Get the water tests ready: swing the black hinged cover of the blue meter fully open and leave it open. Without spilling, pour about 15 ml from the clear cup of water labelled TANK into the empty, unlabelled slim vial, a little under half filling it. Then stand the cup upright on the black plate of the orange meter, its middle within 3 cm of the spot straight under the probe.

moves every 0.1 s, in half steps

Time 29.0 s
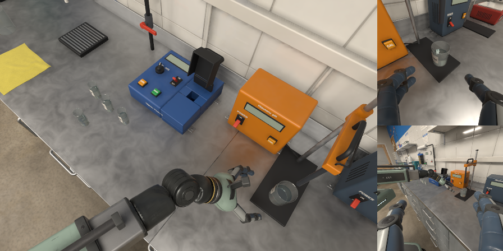C561 R543600167481519596598502519126t500425646i512574647m488574647e530590111 L548651282578562508511500401096t500557646i512445647m488444647e480611263

hold
hold
hold
L500496500
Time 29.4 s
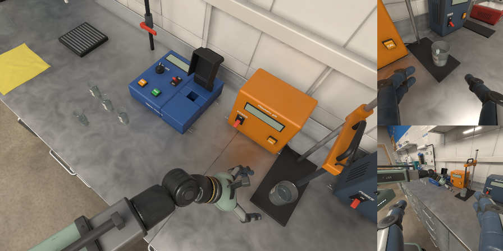C561 R543600167481519596598502519126t500425646i512574647m488574647e530590111 L548651282578562508511500401096t500557646i512445647m488444647e480611263

hold
hold
hold
hold
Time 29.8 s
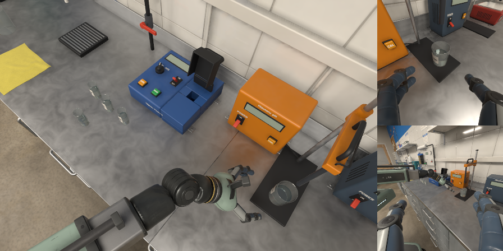C561 R543600167481519596598502519126t500425646i512574647m488574647e530590111 L548651282578562508511500401096t500557646i512445647m488444647e480610263

hold
hold
hold
hold
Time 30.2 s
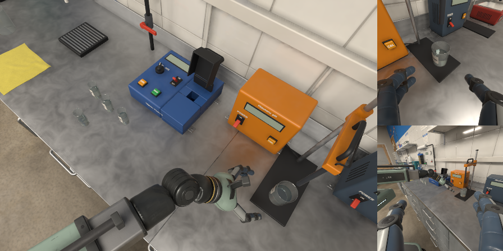C561 R543600167481519596598502519126t500425646i512574647m488574647e530590111 L548651282578562508511500401096t500557646i512445647m488444647e480610263

hold
hold
hold
hold
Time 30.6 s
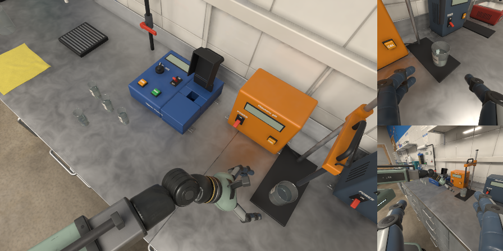C561 R543600167481519596598502519126t500425646i512574647m488574647e530590111 L548651282578562508511500401096t500557646i512445647m488444647e480610263

hold
hold
hold
hold
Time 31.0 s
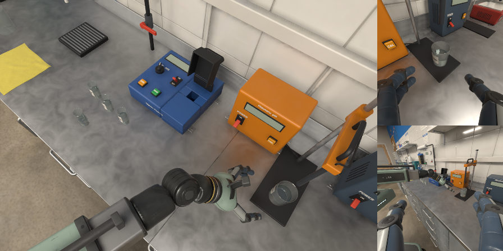C561 R543600167481519596598502519126t500425646i512574647m488574647e530590111 L548651282578562508511500401096t500557646i512445647m488444647e480610263

done
